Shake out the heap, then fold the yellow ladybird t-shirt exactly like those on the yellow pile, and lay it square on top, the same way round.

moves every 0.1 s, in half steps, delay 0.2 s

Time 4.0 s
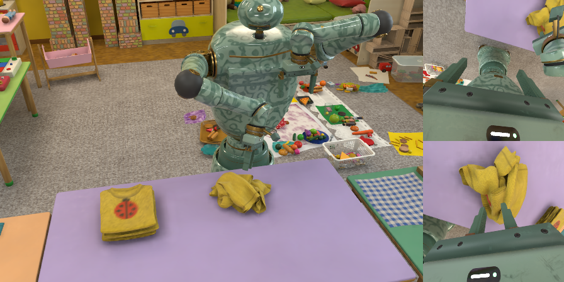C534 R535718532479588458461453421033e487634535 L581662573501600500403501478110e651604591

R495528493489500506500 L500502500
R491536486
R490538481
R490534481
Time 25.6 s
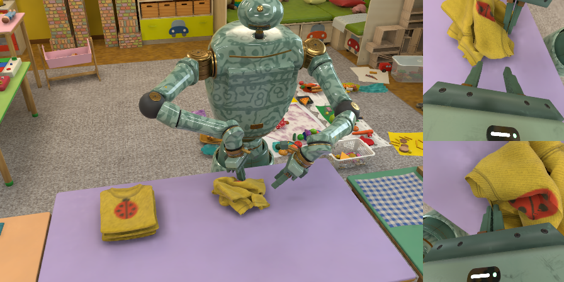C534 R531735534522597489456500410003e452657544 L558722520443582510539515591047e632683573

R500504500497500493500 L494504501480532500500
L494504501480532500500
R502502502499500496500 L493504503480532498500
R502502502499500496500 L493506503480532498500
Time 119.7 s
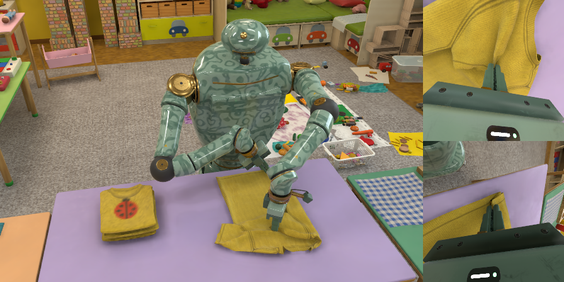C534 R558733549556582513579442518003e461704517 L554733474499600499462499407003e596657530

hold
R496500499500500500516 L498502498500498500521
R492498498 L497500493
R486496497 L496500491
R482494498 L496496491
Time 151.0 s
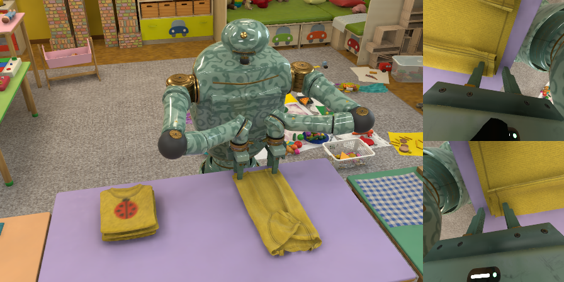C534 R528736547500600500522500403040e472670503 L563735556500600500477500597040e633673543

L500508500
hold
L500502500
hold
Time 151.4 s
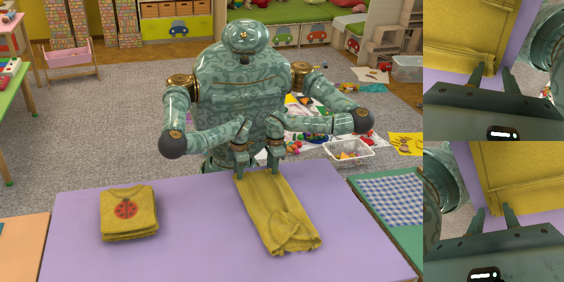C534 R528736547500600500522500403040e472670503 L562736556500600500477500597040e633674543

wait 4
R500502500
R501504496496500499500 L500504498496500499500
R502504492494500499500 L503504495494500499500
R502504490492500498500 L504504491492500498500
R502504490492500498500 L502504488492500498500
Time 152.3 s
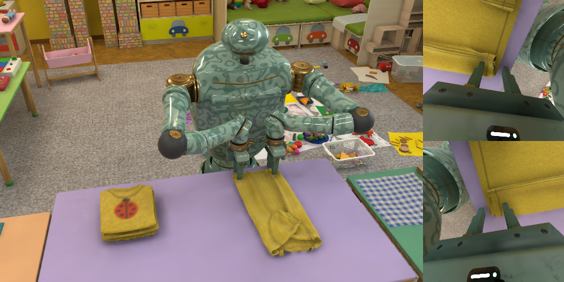C534 R528736546500600499522499403040e472670503 L563736555500600499477501597040e633674543

R502504490492500498500 L502504490492500498500
R502504490492500498500 L502504490492500498500
hold
hold
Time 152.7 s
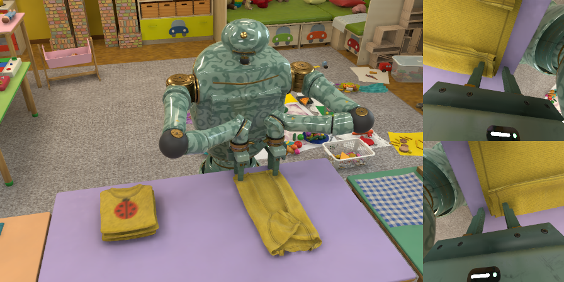C534 R529736544502600493522492403040e473669503 L563736553502600493477507597040e632673542

R500502500
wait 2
R500504500500500500460 L500502500500500500460
hold
L500504500
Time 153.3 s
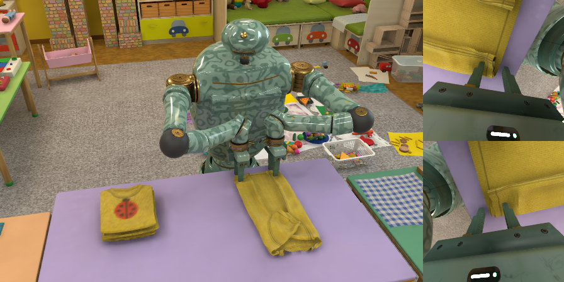C534 R529736543502600491522491403040e473669503 L563736552502600492478509597036e632673542

hold
hold
L500506502
hold
hold
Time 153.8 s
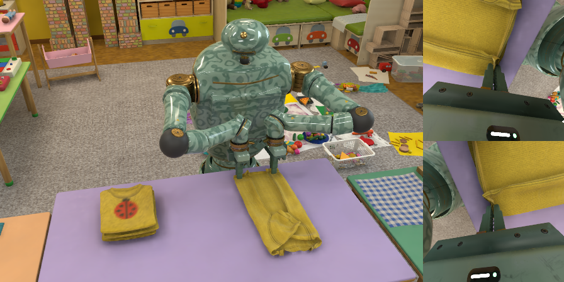C534 R529736543502600491522491403004e473669503 L563736552502600491478509597004e632673542

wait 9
R500496498 L501496496
R501486494 L502486492
R502474488502500500500 L502474488502500500500
R504464482 L504464482
R504456478502500500500 L505456477502500500500
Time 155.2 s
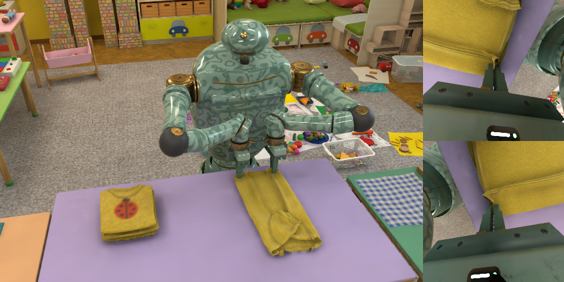C534 R529734542502600492522491403004e472666503 L564734551502600492478508597004e633670542

R507452475 L508452473502500500500
R508450471502500500500 L508450471502500500500
R508452469504500501500 L508450469502500500500
R509454467 L507452467502500500500
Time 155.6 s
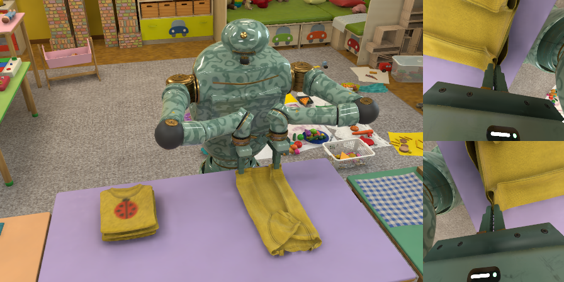C534 R530723537502600493522493403004e469657503 L565724546501600493478507597004e636661544

R510456463 L508454463502500500500
R510458463502500500500 L510458461502500500500e510474510
R508460461 L510460461502500500500
R509462459502500500500e491482504 L510464461502500500500
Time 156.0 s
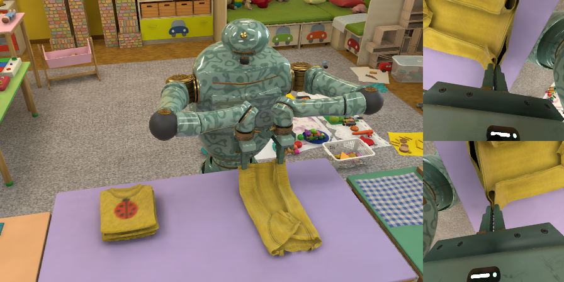C534 R532713530501600495523495403004e466650504 L567713538501600495478505597004e638654546

R511466457 L510466459502500500500
R511470457502500500500 L511470455502500500500
R511472455 L511472455502500500500
R511476455502500500500 L512476453502500500500
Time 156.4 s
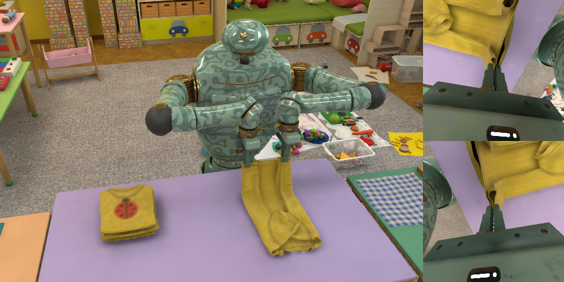C534 R534705521501600497523497403004e464647504 L569705530500600497478503597004e639650547

R510480453 L510480453
R512484453502500500500 L510484453502500500500
R511488457 L511488455
R506494473 L508494473
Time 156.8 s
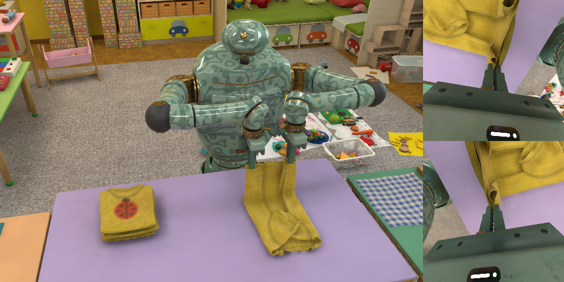C534 R536700512500600499523499403004e464646505 L571700521500600499478501597004e639649547

hold
hold
R500502502
L500502500
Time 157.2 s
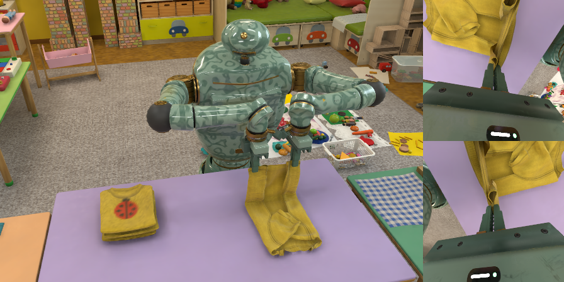C534 R537698506500600500523500403004e465646504 L572698514500600499478501597004e638648546

hold
B503500500
B508500500
B512500500
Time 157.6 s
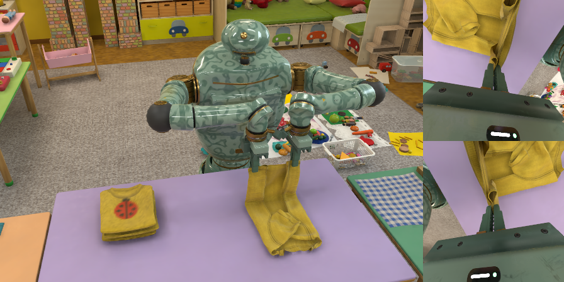C534 R537698506500600499523499403004e465646504 L572698514500600499478501597004e638648546

B515500500
B516500500
B516500500
B515500500
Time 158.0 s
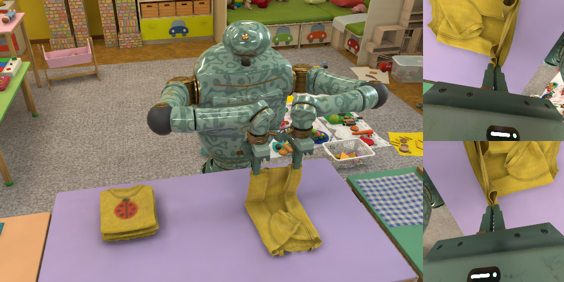C534 R539698501500600499523499403004e467646498 L573698509500600499478501597004e639648540

B513500500
B509500500
hold
hold
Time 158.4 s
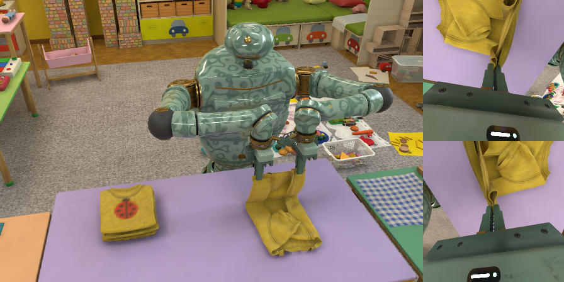C534 R540698495500600500523500403004e468646493 L575699503500600499478501597004e640648534

hold
hold
hold
R503502484506500501500 L503502484508500502500
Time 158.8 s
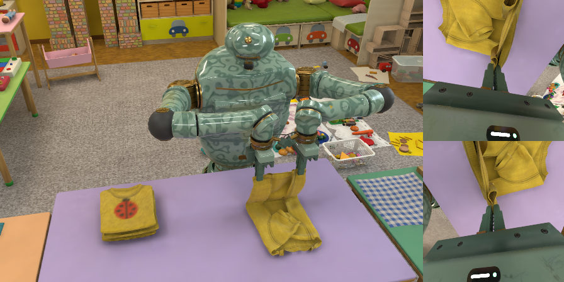C534 R540698495500600499523499403004e468646493 L575698503500600499478501597004e640648534

R507502469512500502500 L507504469514500503500
R509512457512500502500 L511512457512500502500
R510518453510500502500 L511518455508500502500
R509522455506500501500 L511522455506500501500
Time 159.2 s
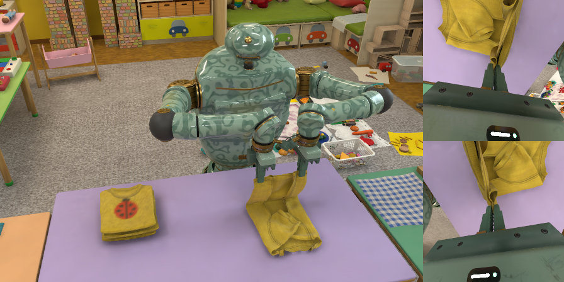C534 R541698490499600505523505403004e470648492 L576699498498600506478494597004e638650533

R509526455506500501500 L511526455506500501500
R511530457506500501500 L509530457506500501500
R510534459506500501500 L509534459506500501500
R510536459504500501500 L510536461506500501500
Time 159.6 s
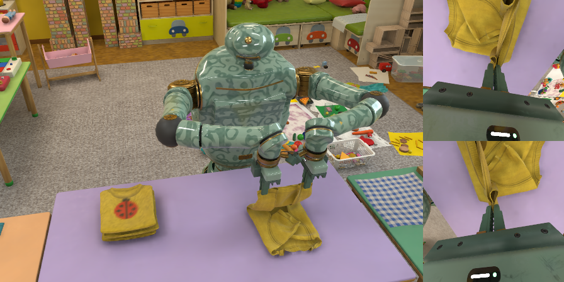C534 R543702481497599511523511403004e474651492 L578703489497599510478489597004e635653530

R509538459506500501500 L510538461506500501500
R510542463506502501500 L510542461508500502500
R509544465506500501500 L507544465506500501500
R507546467506500501500 L507548467506500501500
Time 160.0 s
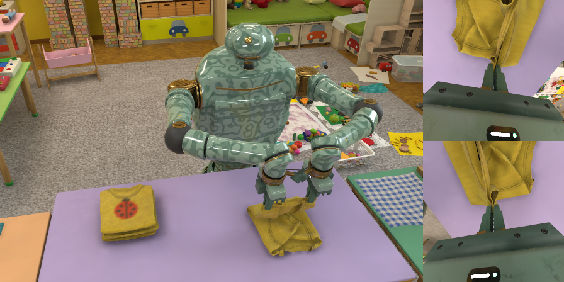C534 R545711471496598517522517404004e482659491 L580711479496599516478483596004e628660526

R507546467506500501500 L507548469506500501500
R508548469504500501500 L506550471506500501500
R508550471504500501500 L508550473506500501500
R507546477504500501500 L507546477506500501500
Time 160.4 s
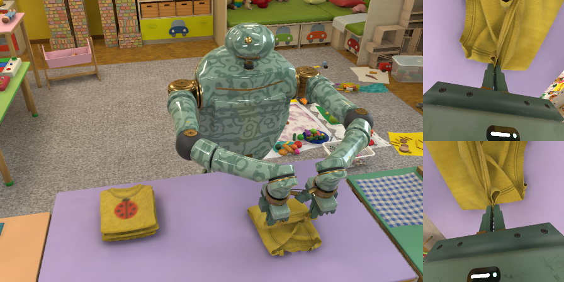C534 R546721464495597522522523405004e491666492 L582721472495597522478478595004e620667523

R506540481504500501500 L504542480504500501500
R505532485504500501500 L503534486504500501500
R502524490 L502524492
R501514494 L501514496
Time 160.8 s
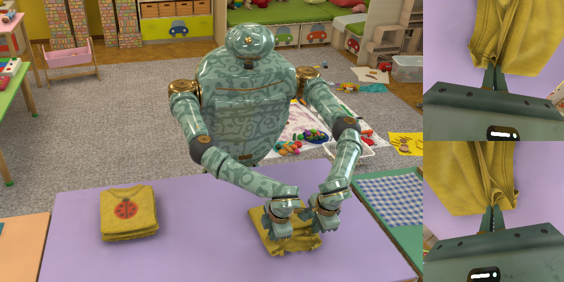C534 R548730459494596526522527406004e500671495 L583730467494596526479473594004e610672521

L500504500500500498500
L500500500
hold
hold
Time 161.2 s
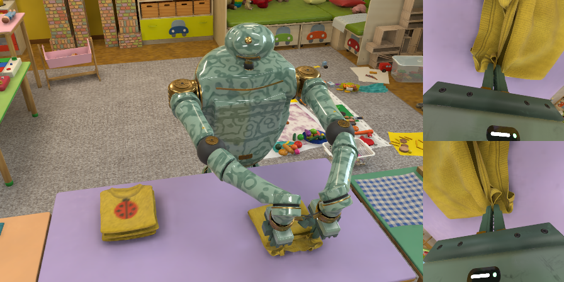C534 R548732458494596527522527406004e502672496 L583732466494596527479473594004e608673520

R500500500500500500540 L500502500500500500540
R501496494494500499540 L501498494494500499540
R505494487488500498540 L503494486488500498540
R504494480486500497517 L504492480486500497514
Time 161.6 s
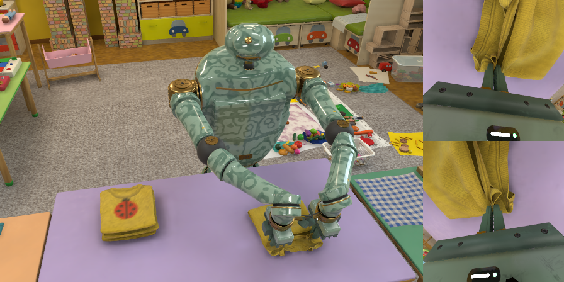C534 R548732458494596527522527406004e502672496 L583732466494596527479473594007e608673520

R507492477488500498500 L503494476486500497500
R509492477493500496500 L501492476
R508490481 L500490482
R504486489498500500500 L499486487
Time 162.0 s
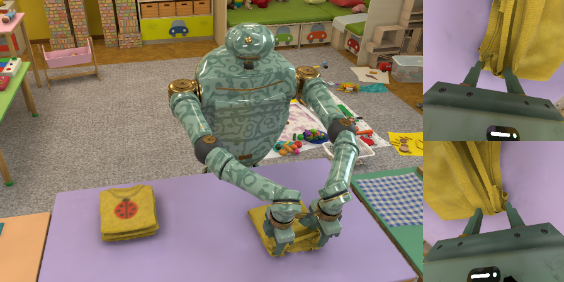C534 R549730453496598518522518404051e502670496 L584730461496598517478482596050e608671520

R505482495 L498484491
R502488498 L498490498
L498496500
R500502500
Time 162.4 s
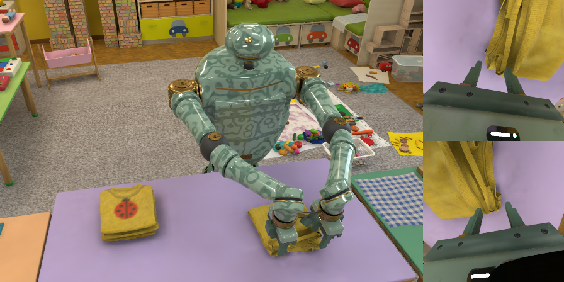C534 R550727451496598517522517404051e506668497 L584727459496598517478482596050e604669519

hold
L500502502
R499500504498500500500 L499500504498500500500
R498498508496500499500 L498498508496500499500
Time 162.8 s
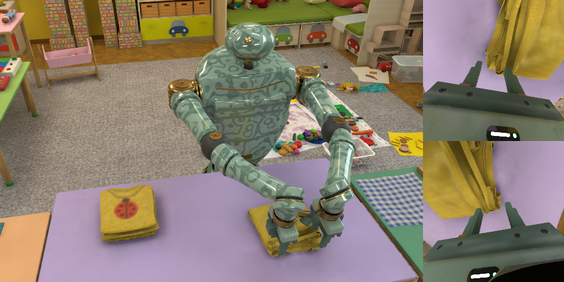C534 R550727451496598517522517404051e506668497 L584727458496598517478483596050e604669519

R495496513494500499500 L496494511492500498500
R494494517492500498500 L495494515492500498500
R496496518492500498500 L497498516492500498500
R496500518492500498500 L496500518492500498500
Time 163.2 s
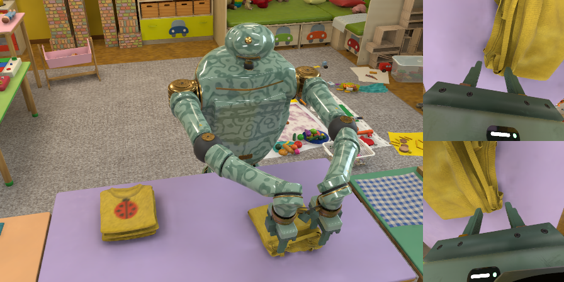C534 R550726453497599512522513403051e497668494 L583726461497599513478487597050e612669521

R497506516492500498500 L494504519490498498500
R495508515493500496500 L496506522490500498500
R495510515493500496500 L496508522492500498500
R498510512492500498500 L496510518492500498500
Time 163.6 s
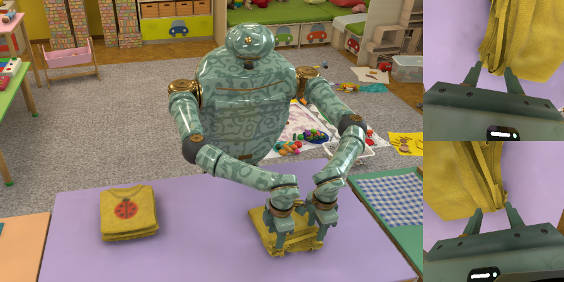C534 R549726456499600506522506403051e489668492 L582726465499600506478494597050e621669523

R498512508492500498500 L498512512492500498500
R499516504494500499500 L498516508494500499500
R500524500 L498522502
R501528496e504504501 L500528498
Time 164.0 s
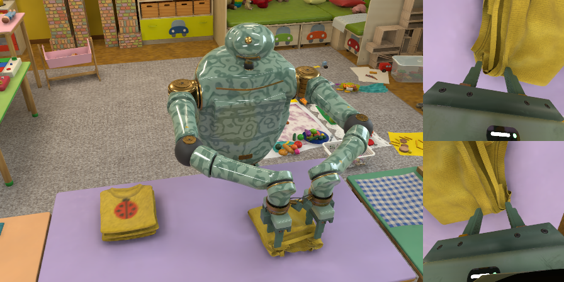C534 R549728458500600501523501403051e486669492 L582728467500600501478499597050e624670525

R501522494 L504522493
R502510492 L503512486
R504506489 L504506478
R505504485 L505506475
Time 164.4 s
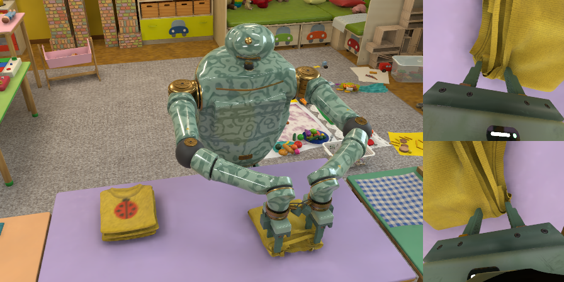C534 R549733457500600501522501403051e487671492 L582733466500600500478500597050e623673525

R504504480 L506504473502500500500
R504502478502500500500 L505502477504500501500
R506500483504500501500 L504502482504500501500
R505500487504500501500 L504502489
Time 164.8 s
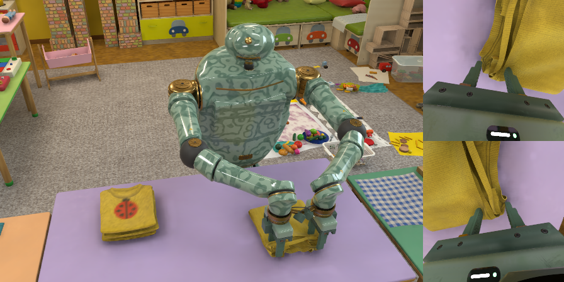C534 R550733453500600501522501403051e489671493 L583733460500600502478498597050e619674523

R502500492 L501502494500500500500
hold
hold
hold
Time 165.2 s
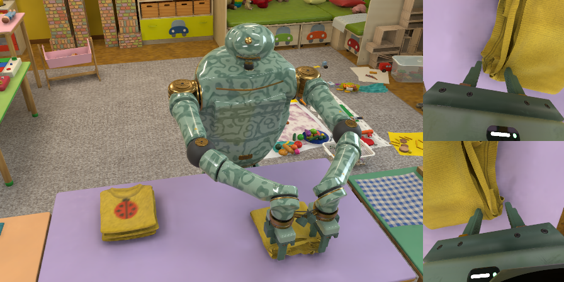C534 R550733451499600504522504403051e495672494 L584733458500600503478497597050e615674522

R500500502 L500500502502500500500
R500496502502500500500 L500496502
R500494500504500501500 L500494500504500501500
R500492500506500501500 L500492500506500501500
R500494500506500501500 L500494500506500501500
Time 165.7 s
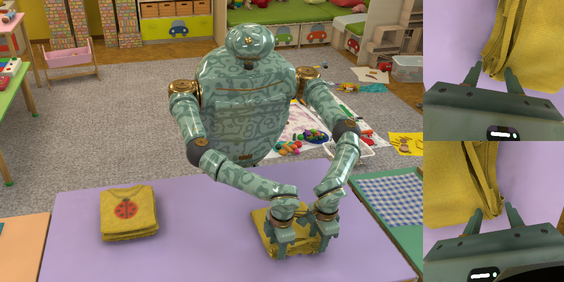C534 R550732451499600505522505403051e495671494 L584733458499600505478495597050e614673521

R500498500506500501500 L500496500506500501500
R502500500506500501500 L500500498506500501500
R500500498506500501500 L501502496506500501500
R501500496506500501500 L501502496506500501500
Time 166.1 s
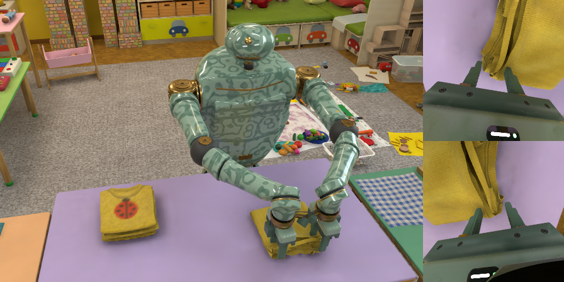C534 R550731451498600509522509403051e499671495 L584731458498600509478491597050e610673520

R499502496506500501500 L503502495506500501500
R500502498505500503500 L503500495506500501500
R500502498505500503500 L501502496506500501500
R500502498504500501500 L500504500504500501500
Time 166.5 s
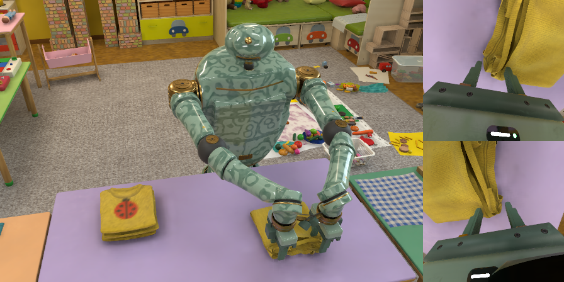C534 R550731450498599514522514403051e504671496 L584731457497599513478486597050e604672519

R500506500 L500508502504500501500e462494498
R500510500e520498510 L500512500e465496499
R500512500e522498513 L498512500e477498501
R502508502500500500500
